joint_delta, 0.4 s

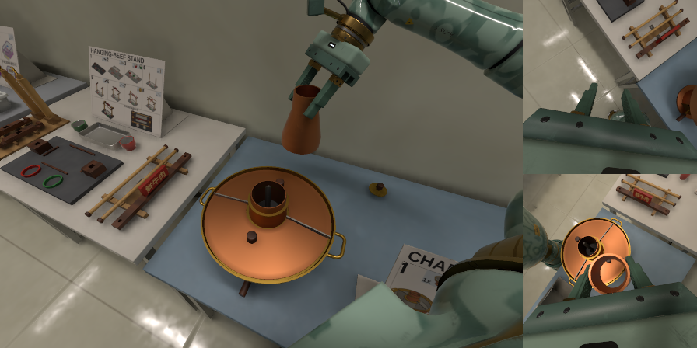R joints 107 72 -83 100 154 -101 -21, 459 -302 398, 7 56 -82, 99 -12 0, 56. L joints 55 78 -36 130 106 -100 67, 447 337 324, 46 -9 -88, -18 -98 0, 44. Torso joints 330. Base. Head -28 47. Camera 140 -38 625, 60 -32 -73, -47 -88 0

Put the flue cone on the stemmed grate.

R489517515594480572534490 L499501500500500501499500 E500500
